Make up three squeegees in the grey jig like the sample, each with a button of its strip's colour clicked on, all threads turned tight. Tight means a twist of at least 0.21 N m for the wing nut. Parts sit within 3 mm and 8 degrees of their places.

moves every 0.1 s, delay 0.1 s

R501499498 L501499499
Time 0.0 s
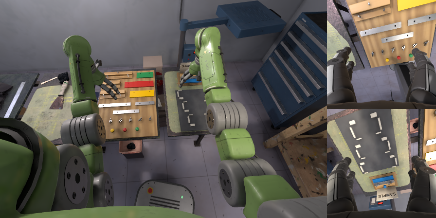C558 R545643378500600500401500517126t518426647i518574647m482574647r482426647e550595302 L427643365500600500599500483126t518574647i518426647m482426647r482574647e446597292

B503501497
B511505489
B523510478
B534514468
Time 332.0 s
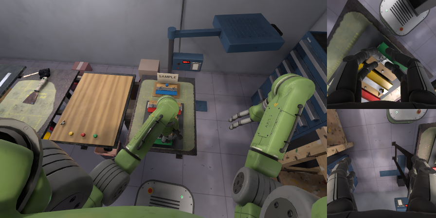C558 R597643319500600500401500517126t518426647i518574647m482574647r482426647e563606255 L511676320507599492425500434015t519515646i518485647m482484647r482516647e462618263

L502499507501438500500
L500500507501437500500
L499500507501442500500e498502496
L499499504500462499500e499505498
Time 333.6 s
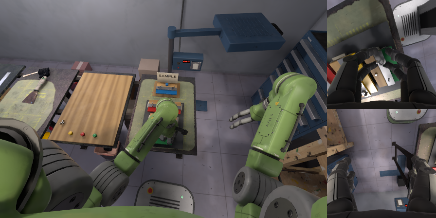C558 R597642319500600500401500517126t518426647i518574647m482574647r482426647e563605255 L512679321508599494442500419015t519515646i518485647m482484647r482516647e462619262

L492500496500562500500m500501500e504509505
Re500499500 L491500498500563500500e504508505
L491499499500563500500r500498500e503506504
Re500499500 L492499501500562500500e503508503
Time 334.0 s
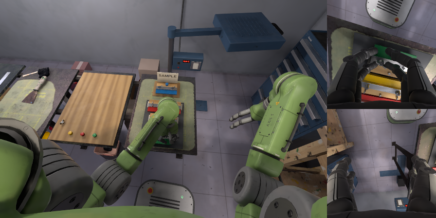C558 R597642319500600500401500517126t518426647i518574647m482574647r482426647e563605255 L508679319501599490400500496015t519515646i518485647m482484647r482516646e463622263

L492500503500562501500e503509503
Re500500501 L493500504500563501500e502511502
L494500505500563500500m500502500r500498499
L496499507500562500500
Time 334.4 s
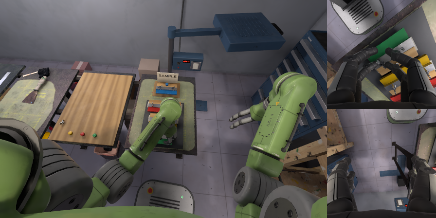C558 R597642319500600500401500517126t518426647i518574647m482574647r482426647e563605255 L505679321492599493434500576015t519515646i518485647m482484647r482516647e464626264

L498499506500554500500
L499497501500513500500m500502499r500498499
L501495495500467500500
L502494492500443500500r500498499
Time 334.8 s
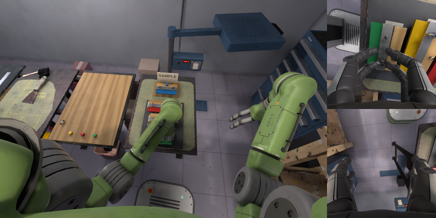C558 R597642319500600500401500517126t518426647i518574647m482574647r482426647e563605255 L504679323490599499491500600015t519515646i518485647m482485647r482516646e464629264

L503494491500438500500m500499500r500500501
L505494493500437500500r500501501e499487500
L507494495500437500500e499490500
L507495497500437500500
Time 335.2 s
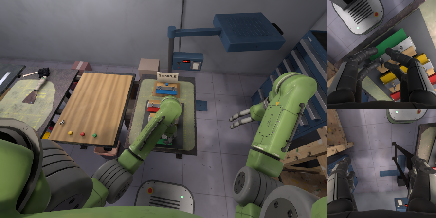C558 R597642319500600500401500517126t518426647i518574647m482574647r482426647e563605255 L506676320494599492419500559015t519515646i518485647m482485646r482515647e464623264

L508496498500437500500
L508498499500437500500
L507499501500438500500
L506499504500438500500
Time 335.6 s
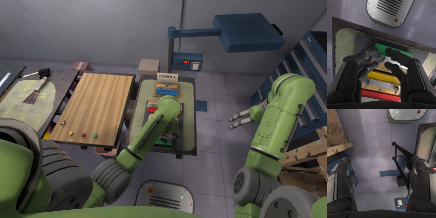C558 R597643319500600500401500517126t518426647i518574647m482574647r482426647e563606255 L509676319502599490404500473015t519515646i518485647m482485646r482515647e463620263

L505499506500437499500
L504499507501437499500e496498495
L502500507501438500500
L500500507500438500500
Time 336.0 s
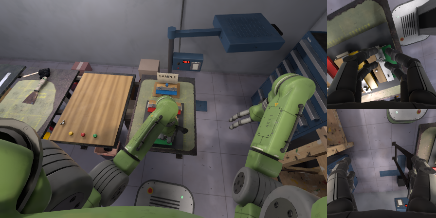C558 R597643319500600500401500517126t518426647i518574647m482574647r482426647e563606255 L512676322510599496461500408015t519515646i518485647m482485646r482515647e462617262

L499499507500442500500
L499499504500462500500
L499499501501485500500
hold
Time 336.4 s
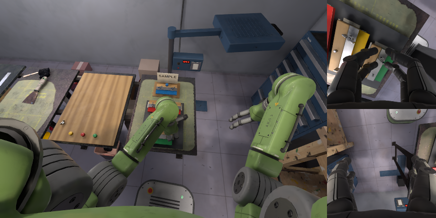C558 R597643319500600500401500517126t518426647i518574647m482574647r482426647e563606255 L512676325510599503535500406015t519515646i518485647m482485646r482515647e461615261

hold
L500508499
L500515498500504500500
L500512495500525500500
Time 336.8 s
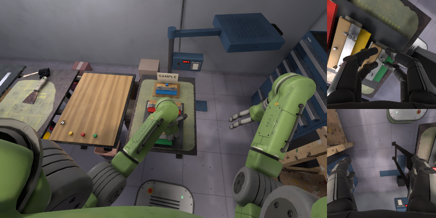C558 R597643319500600500401500517126t518426647i518574647m482574647r482426647e563606255 L512677325509599504537500407015t519515646i518485647m482485646r482515647e461615260

L500504493500548500500
L499500491500560500500
L498500491500562500500
L496500492499562500500e503507505
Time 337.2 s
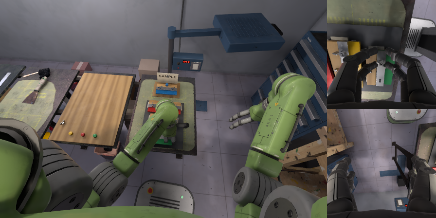C558 R597643319500600500401500517126t518426647i518574647m482574647r482426647e563606255 L512680323510600499482500402015t519515646i518485647m482484647r482516647e461618261

L494500493499563500500e504508505
Re500500501 L493500494500563500500e503508505
L492499496500563500500m500501500r500499499e503506504
Re500499500 L491499498500562500500e503507504
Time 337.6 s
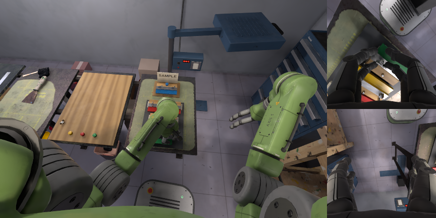C558 R597642319500600500401500517126t518426647i518574647m482574647r482426647e563605255 L510679319505599491412500453015t519515646i518485647m482484647r482516647e462620262

L491500499499562500500r500498499
L492500501500562500500
L492500503500563500500
L493499504500563500500
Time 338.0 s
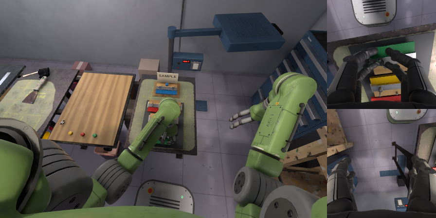C558 R597642319500600500401500517126t518426647i518574647m482574647r482426647e563605255 L506679319496599490408500539015t519515646i518485647m482484647r482516647e463623263

L495499506500563501500m500502500
L496500507500563500500
L498499506500554500500r500497499
L499497500501512500500
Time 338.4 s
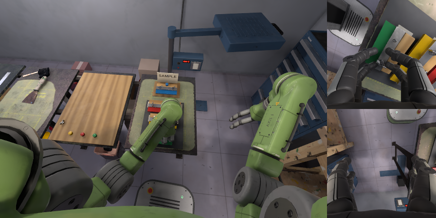C558 R597642319500600500401500517126t518426647i518574647m482574647r482426647e563605255 L504679322490599497474500596015t519515646i518485647m482484647r482516647e464627264

L501495495501468500500
L502494492500443500500m500501499e501488502
Re500501500 L503493492500438500500m500500499r500500501e501488502
L505494493500437500500m500499500r500501501
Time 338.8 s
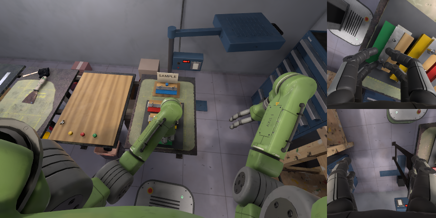C558 R597642319500600500401500517126t518426647i518574647m482574647r482426647e563605255 L505678321491599495453500588015t519515646i518485647m482486647r482514646e464626264

L506495494500437500500
L507495496500437500500r500501500
L508496498500438499500
L508498500500438499500
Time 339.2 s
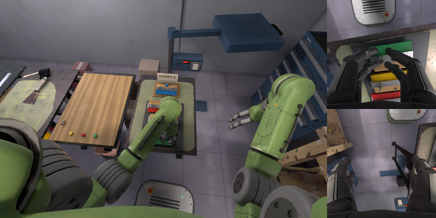C558 R597643319500600500401500517126t518426647i518574647m482574647r482426647e563606255 L507677319497599490402499518015t519515646i518485647m482485647r482515647e463621263

L507499502500438500500
L506499504500437500500
L505499505500437500500e497498496
L504499506501437499500
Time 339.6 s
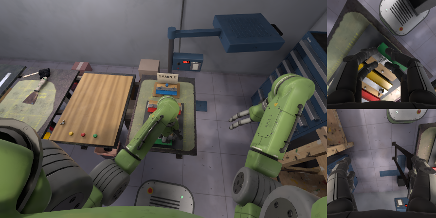C558 R597643319500600500401500517126t518426647i518574647m482574647r482426647e563606255 L511676320506599492425499434015t519515646i518485647m482485647r482515647e462617262

L502500507501438500500
L501499508500438500500e498498497
L499499507500442499500e498501497
L499499504501462499500e498502498
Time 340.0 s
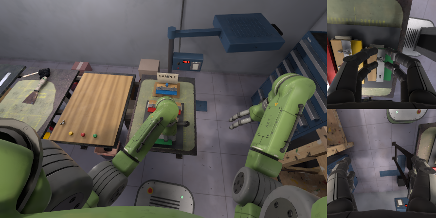C558 R597643319500600500401500517126t518426647i518574647m482574647r482426647e563606255 L512676324510600500504500400015t519515646i518485647m482485647r482516647e461616261

L499499501501485500500
hold
L499500499500500500500
L500501499
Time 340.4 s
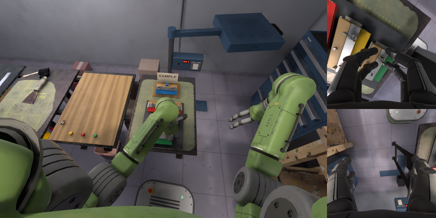C558 R597643319500600500401500517126t518426647i518574647m482574647r482426647e563606255 L512675325510599504537500407015t519515646i518485647m482485647r482516647e461616260

L500508499
L500514498500505500500
L499512495500525500500
L500504493500547500500
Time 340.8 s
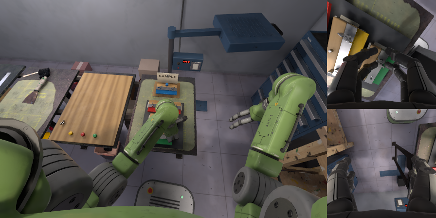C558 R597643319500600500401500517126t518426647i518574647m482574647r482426647e563606255 L512679324510599503532500405015t519515646i518485647m482485647r482516647e461617260

L499500491500560500500
L498499491500563500500
L496500492500563500500
L494500493500562500500
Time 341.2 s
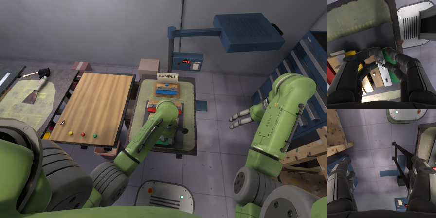C558 R597643319500600500401500517126t518426647i518574647m482574647r482426647e563606255 L512680321509599495451500413015t519515646i518485647m482484647r482516647e461619261

L493499494500563500500
Re500499500 L492499496499563500500r500499500e504509505
L492500498499562500500
L491500499500562500500
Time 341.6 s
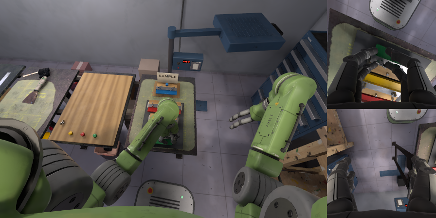C558 R597642319500600500401500517126t518426647i518574647m482574647r482426647e563605255 L509679319502599490401500484015t519515646i518485647m482484647r482517647e463621263

L491499501500563500500r500498499
L492500503500563500500
L493500504500562500500
L495499505501563500500r500498499
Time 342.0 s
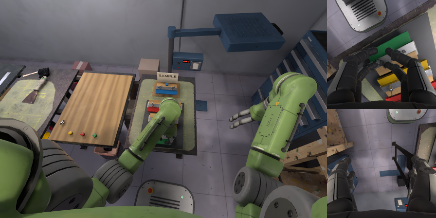C558 R597642319500600500401500517126t518426647i518574647m482574647r482426647e563605255 L505679320493599492426500567015t519515646i518485647m482484647r482516647e463624264

L496499506501563500500m500501499r500497499
L498499506500555500500
L499497501500513501500
L501495495500468500500
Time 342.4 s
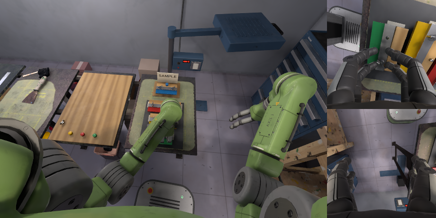C558 R597642319500600500401500517126t518426647i518574647m482574647r482426647e563605255 L504679323490599499496500600015t519515646i518485647m482484646r482516647e463629263

L502494491500443500500r500497499e501489502
L504493492500437500500r500500501
L505493494500437500500m500500501r500501501
L506494495500437500500
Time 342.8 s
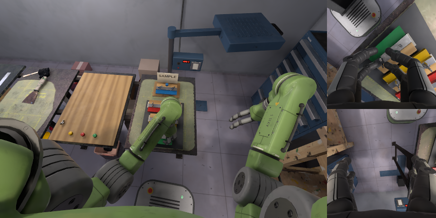C558 R597642319500600500401500517126t518426647i518574647m482574647r482426647e563605255 L506677320493599492426500568015t519515646i518485647m482485646r482514646e464625264

L507495496500437500500r500501500
L508497498500437500500
L507498500500438500500
L507499502500438500500e497495497
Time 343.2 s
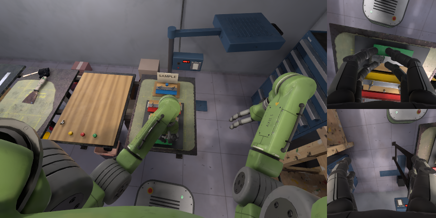C558 R597642319500600500401500517126t518426647i518574647m482574647r482426647e563605255 L509675319501599490401500484015t519515646i518485647m482485647r482515647e463619263

L506499504500437500500e497497496
L505500505500437499500
L504500506501437500500
L502499507501438500500
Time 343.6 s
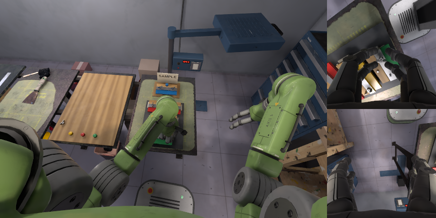C558 R597643319500600500401500517126t518426647i518574647m482574647r482426647e563605255 L512676321509599494451500413015t519515646i518485647m482485647r482515647e462618262

L501499507501438500500
L499500507500442500500e498498497
L499499504500463499500e499502498
L499499501501485499500e499502499
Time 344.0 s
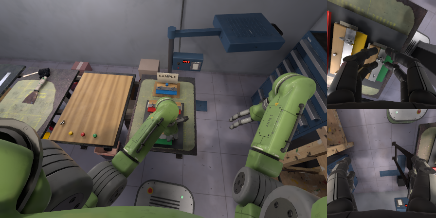C558 R597642320500600500401500517126t518426647i518574647m482574647r482426647e563605255 L512676325509600503532500405015t519515646i518485647m482485647r482515647e461615261

hold
hold
L500508499t500502500i500498500m500498500r500502500
L500515499500504500500
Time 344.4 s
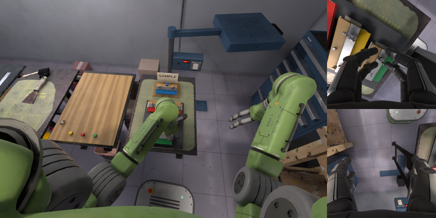C558 R597642319500600500401500517126t518426647i518574647m482574647r482426647e563605255 L512676325510599504537500407015t519515646i518485647m482485647r482516647e461615260

L500512496500525500500
L500504493500548500500
L499500491500560500500
L497500491500562500500
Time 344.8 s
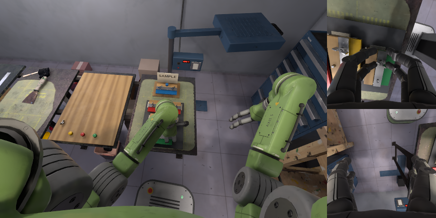C558 R597642319500600500401500517126t518426647i518574647m482574647r482426647e563605255 L513680323510599499493500400018t519517646i518483647m482483647r482518647e461618260

L495499492500563500500e503507505
Re500500501 L494499493500563500500e504508505
L493499494500562500500e504506505
Re500499500 L492499496500562500500m500501499e504506505
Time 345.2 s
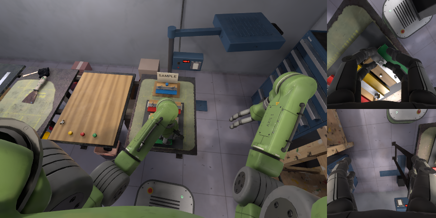C558 R597642319500600500401500517126t518426647i518574647m482574647r482426647e563605255 L511679320506599492417500443018t519517646i518483647m482482647r482518647e462620262

L492500497500562500500
L492500499500563500500r500498499
L492500501500563501500
L492499503500563501500
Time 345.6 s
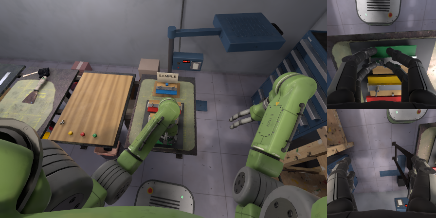C558 R597642319500600500401500517126t518426647i518574647m482574647r482426647e563605255 L507680319497599490404500529018t519517646i518483647m482482646r482519647e463623263

L493499504500562500500
L494499506500562500500
L496500506500562500500r500497499
L498499506500555500500
